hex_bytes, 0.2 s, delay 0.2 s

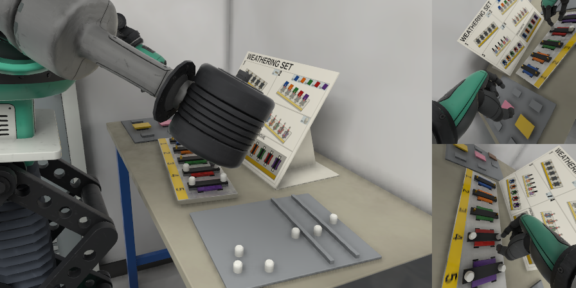R -2 355 843, 0 100 0, 25 0 97, 9, tips 16 30 124, 15 64 126, 6 44 71, -10 42 63, -22 40 57. L -194 258 1177, 0 100 0, -99 0 10, 35, tips 15 -12 124, 15 -81 126, 7 -43 74, -10 -40 66, -21 -39 60. Base. Camera 413, 0 35 94, 100 0 0

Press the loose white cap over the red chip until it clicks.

800800800800800800E618008008008008008008017FD81B8007F380980D7F2813800800800800800800A1B800800800800800800800800800800800800800800800800800800
